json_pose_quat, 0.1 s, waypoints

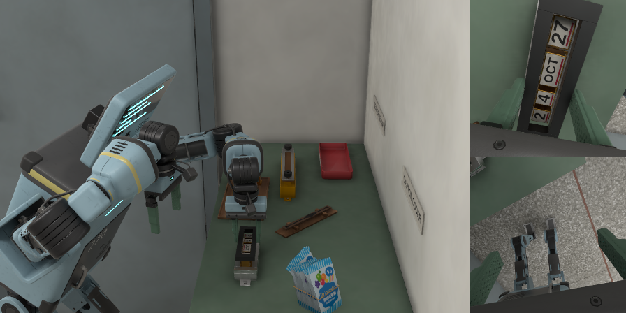R 399 -165 246, 0 0 -100, 0 -100 0, 110. L 531 58 79, 1 0 -100, -97 -24 -1, 51. Base. Camera 999 -1322 960, -31 86 -40, 94 33 -3
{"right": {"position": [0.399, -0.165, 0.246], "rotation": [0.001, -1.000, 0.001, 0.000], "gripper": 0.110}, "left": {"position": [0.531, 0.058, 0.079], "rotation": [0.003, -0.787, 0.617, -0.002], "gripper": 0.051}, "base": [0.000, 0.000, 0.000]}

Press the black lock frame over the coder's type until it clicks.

{"right": {"position": [0.399, -0.166, 0.246]}, "left": {"position": [0.531, 0.058, 0.070], "rotation": [0.005, -0.786, 0.618, 0.000], "gripper": 0.041}}
